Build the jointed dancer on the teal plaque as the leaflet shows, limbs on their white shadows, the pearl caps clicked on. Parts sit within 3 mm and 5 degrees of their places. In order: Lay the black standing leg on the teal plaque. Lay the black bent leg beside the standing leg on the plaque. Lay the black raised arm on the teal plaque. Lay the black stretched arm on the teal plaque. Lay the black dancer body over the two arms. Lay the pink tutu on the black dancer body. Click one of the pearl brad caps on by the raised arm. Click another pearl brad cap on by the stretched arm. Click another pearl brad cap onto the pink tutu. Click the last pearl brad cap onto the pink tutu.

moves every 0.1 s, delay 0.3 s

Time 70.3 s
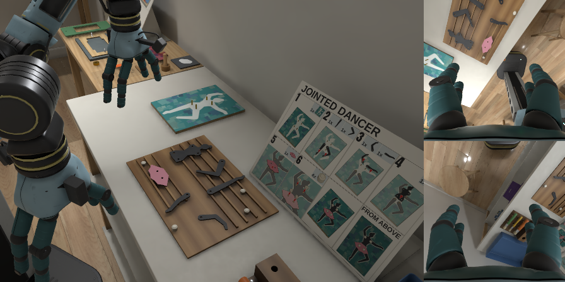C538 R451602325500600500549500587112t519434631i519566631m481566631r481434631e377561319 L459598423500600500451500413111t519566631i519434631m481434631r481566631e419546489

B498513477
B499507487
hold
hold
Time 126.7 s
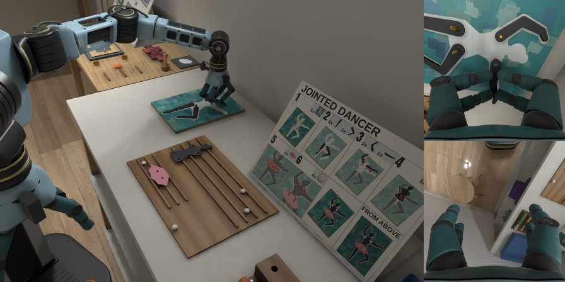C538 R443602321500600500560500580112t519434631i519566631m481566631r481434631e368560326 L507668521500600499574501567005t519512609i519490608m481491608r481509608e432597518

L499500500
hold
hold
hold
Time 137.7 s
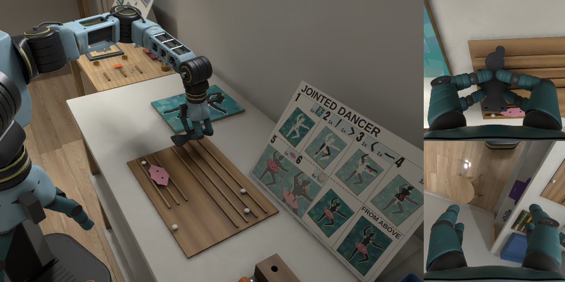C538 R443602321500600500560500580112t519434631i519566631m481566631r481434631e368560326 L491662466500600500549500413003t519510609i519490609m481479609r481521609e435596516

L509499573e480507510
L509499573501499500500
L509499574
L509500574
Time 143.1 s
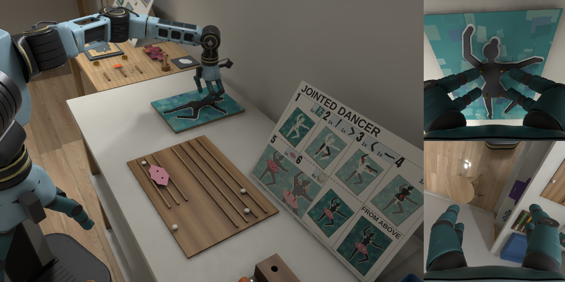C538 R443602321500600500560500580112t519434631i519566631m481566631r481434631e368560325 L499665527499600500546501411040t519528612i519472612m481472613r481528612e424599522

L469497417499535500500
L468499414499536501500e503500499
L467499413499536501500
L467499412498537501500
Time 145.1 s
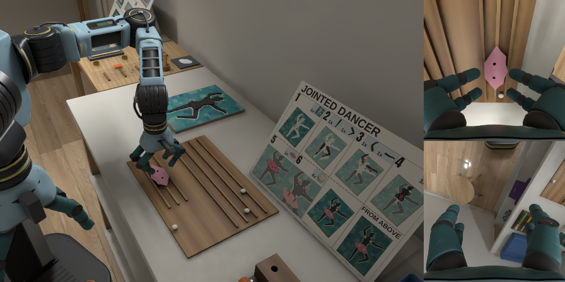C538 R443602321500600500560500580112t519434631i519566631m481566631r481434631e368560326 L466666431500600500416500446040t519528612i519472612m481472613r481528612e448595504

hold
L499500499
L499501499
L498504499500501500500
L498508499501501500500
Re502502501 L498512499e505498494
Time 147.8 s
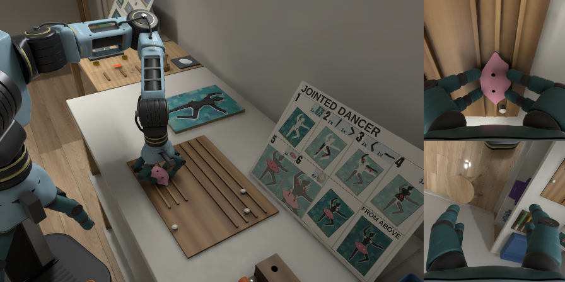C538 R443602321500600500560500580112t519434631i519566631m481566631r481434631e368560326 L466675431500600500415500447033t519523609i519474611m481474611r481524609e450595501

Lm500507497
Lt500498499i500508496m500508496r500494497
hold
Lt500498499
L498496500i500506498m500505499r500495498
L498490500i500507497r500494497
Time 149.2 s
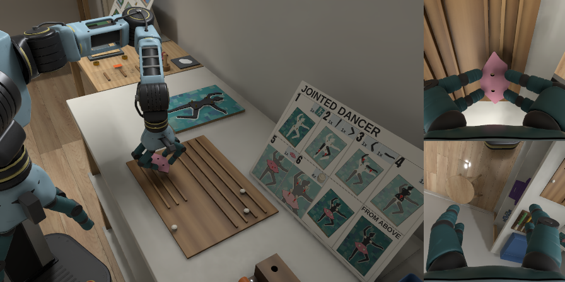C538 R443602321500600500560500580112t519434631i519566631m481566631r481434631e368560326 L467665435500600500415500447029t519521608i519476610m481476610r481522609e446595506

L516497579e446514533
L517499582
L517500583
L517500583
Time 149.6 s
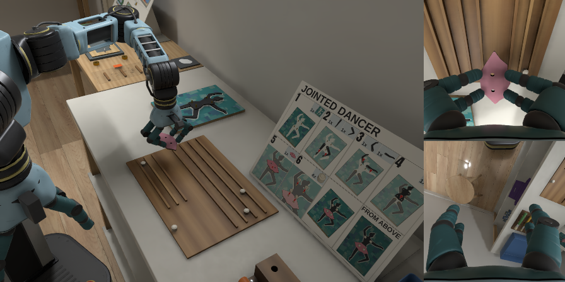C538 R443602321500600500560500580112t519434631i519566631m481566631r481434631e368560326 L471660453500600499415499447029t519521608i519476610m481476610r481522609e433597517

L517500584e467506511
L517500584e473505508
L517501583e481504505
L517501582e487502503
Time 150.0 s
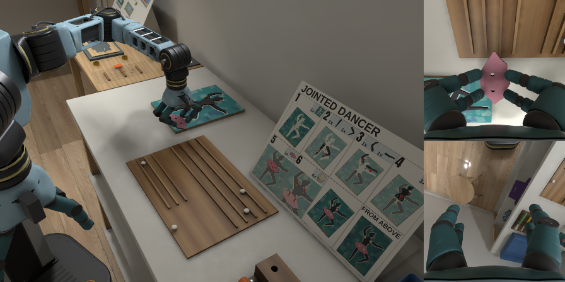C538 R443602321500600500560500580112t519434631i519566631m481566631r481434631e368560326 L477660478500600499415499448029t519521608i519476610m481476610r481522609e417600525

L515503576502501499500e495502501
L514505569
L510507554i500508496m500507497r500491495
L507509540
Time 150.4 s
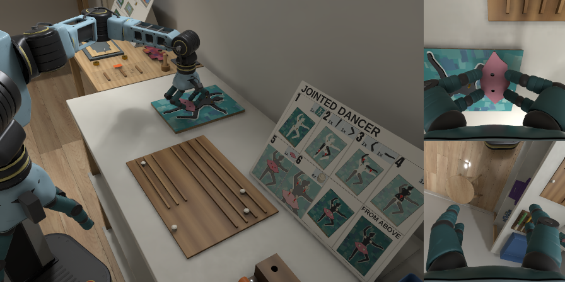C538 R443602321500600500560500580112t519434631i519566631m481566631r481434631e368561326 L482660503499600498415499448029t519521608i519476610m481476610r481522609e410602527

L504511525
L502512514501500500500
L500512507
L500511503
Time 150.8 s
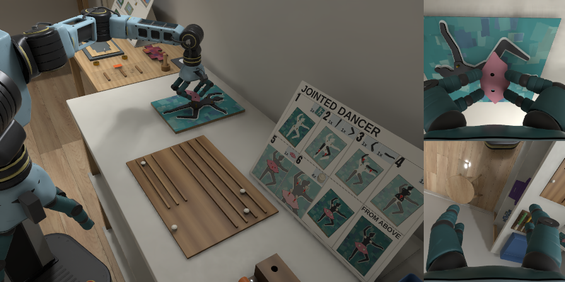C538 R443602321500600500560500580112t519434631i519566631m481566631r481434631e368560326 L486663519500600499414499448029t519521608i519476610m481476610r481522609e409602527

L499510501
L499509500
L499507500
L499505500
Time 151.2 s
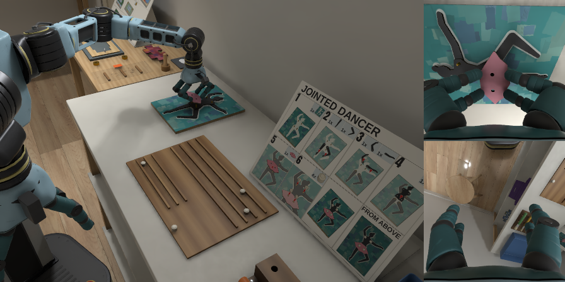C538 R443602321500600500560500580112t519434631i519566631m481566631r481434631e368560326 L486666522499600500414499449029t519521608i519476610m481476610r481522609e410601527

hold
hold
hold
hold
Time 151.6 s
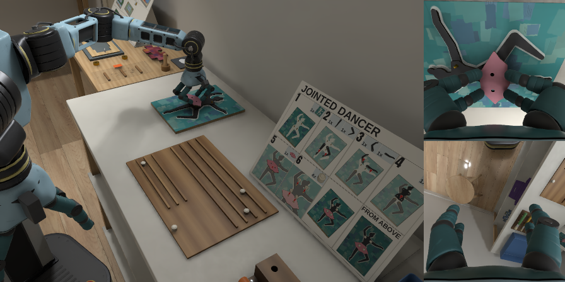C538 R443602321500600500560500580112t519434631i519566631m481566631r481434631e368560326 L486669522499600500414499448029t519521608i519476610m481476610r481522609e411601527

hold
L498500499500501499500
L498500499501502499500
L497501498
L497501499501502499500
L498501499501502499500
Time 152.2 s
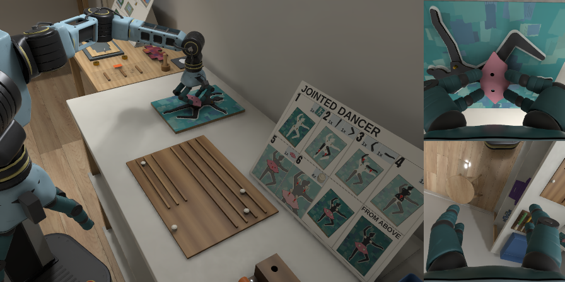C538 R443602321500600500560500580112t519434631i519566631m481566631r481434631e368560326 L486669522500600500414500449029t519521608i519476610m481476610r481522609e411601527

L498503499
L499504499t500495497i500508497r500490494
L499505500e503505499
L499505500
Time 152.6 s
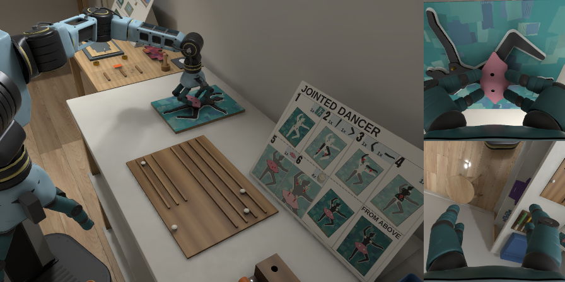C538 R443602321500600500560500580112t519434631i519566631m481566631r481434631e368560326 L486670522501600501413501451029t519521608i519476610m481476610r481522609e410601527

L499505500
L498505500
L499505500
L499504500
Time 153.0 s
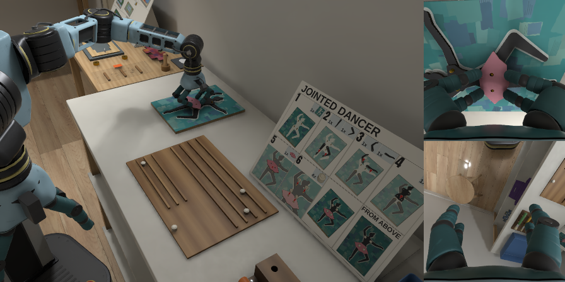C538 R443602321500600500560500580112t519434631i519566631m481566631r481434631e368561326 L486672522501600501413501451029t519521607i519475611m481476610r481522608e410602527

hold
hold
hold
L499501500t500497498i500507496m500506497r500494496
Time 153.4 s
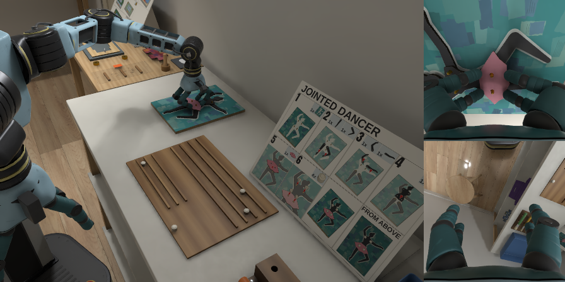C538 R443602321500600500560500580112t519434631i519566631m481566631r481434631e368561326 L486673522501600501413502451029t519520607i519475611m481476610r481522608e410603527

Lt500499500i500502499m500502499r500498499
L499500500t500501500i500499501m500499501r500501500
L499499500t500503500i500498502m500498502r500502500
L498498500t500504502i500495505m500495505r500503502
L498497500t500506504i500490507m500490507r500505504
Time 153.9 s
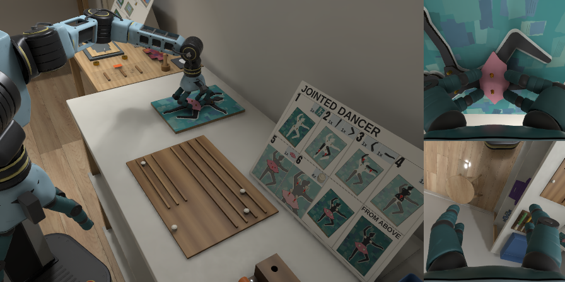C538 R443602321500600500560500580112t519434631i519566631m481566631r481434631e368561326 L486673522501600502413502451029t519521607i519475610m481476610r481522608e410603527

L498495500t500505504i500490507m500489507r500505504
L499491500t500503503i500489506m500490506
L499485499i500491504m500492503
L499478495i500501499m500496502
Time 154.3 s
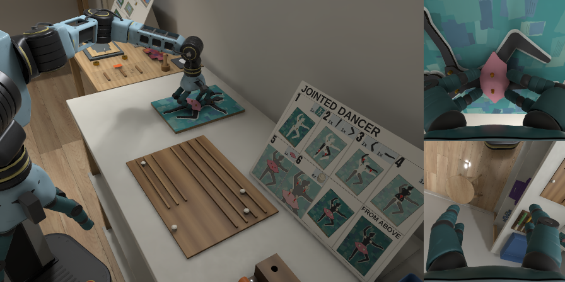C538 R443602321500600500560500580112t519434631i519566631m481566631r481434631e368561326 L486673521501600501413502451037t519525610i519472614m481472614r481525610e410602527

L497473486i500508494m500507495
L496472474500499500500i500509494m500509494
L496475457500498500500e504500499
L495480442e511501497
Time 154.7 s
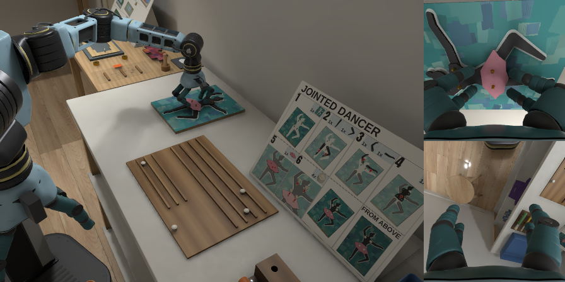C538 R443602321500600500560500580112t519434631i519566631m481566631r481434631e368561326 L486669521501600501413502451049t519528613i519463619m481463619r481528612e409602527

L494487428499497501500i500501499e518500495
L493493418499497501500m500501499e525497493
L492497412499497501500e532496490
L492498409499497500500e539494486
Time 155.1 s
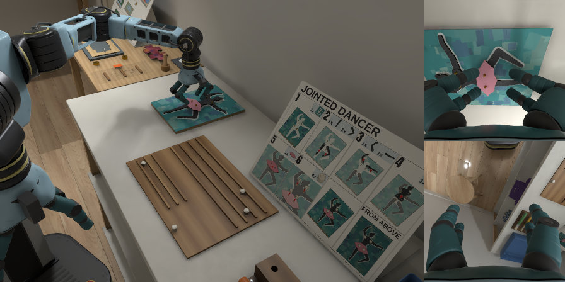C538 R443602321500600500560500580112t519434631i519566631m481566631r481434631e368561326 L485661511501600502413502450040t519528613i519471613m481471613r481528612e410601527

L491499409499497500500e545492481
L491499408499497500500e551489475
L491500408499497500500e554488469
L491499408498497500500
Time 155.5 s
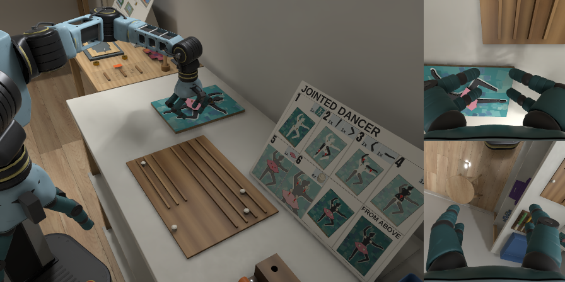C538 R443602321500600500560500580112t519434631i519566631m481566631r481434631e368561326 L484660485501600502415502447040t519528613i519472613m481472613r481528612e418600524

L491500408498497500500
L491500408498497500500
L491500408499497501500
L491499408499497500500e549486431
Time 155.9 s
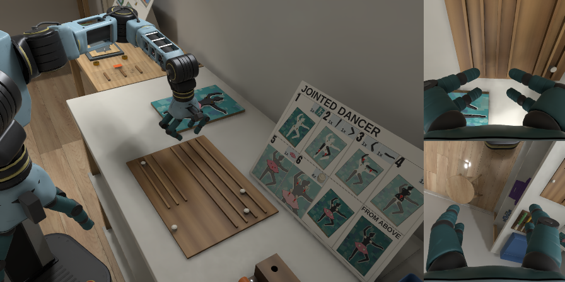C538 R443602321500600500560500580112t519434631i519566631m481566631r481434631e368561326 L482660458501600502417502445040t519528613i519472613m481472613r481528612e434597516

L491500407499497500500e543487426
L491501408498497500500e536488420
L491503412498497500500
L492506418498497500500
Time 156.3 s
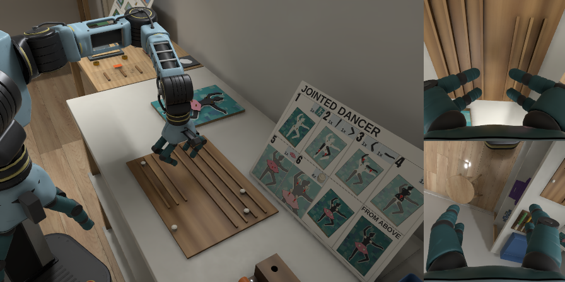C538 R443602321500600500560500580112t519434631i519566631m481566631r481434631e368560326 L481660430500600502419501442040t519528613i519472613m481472613r481528612e451593499

L493509432
L494511447498498499500
L495513465
L497512479
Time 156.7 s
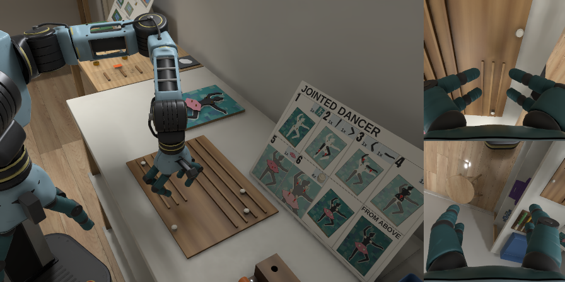C538 R443602321500600500560500580112t519434631i519566631m481566631r481434631e368560326 L479661403499600501421500439040t519528613i519472613m481472613r481528612e461590476

L499511490
L499508495
hold
L499502500
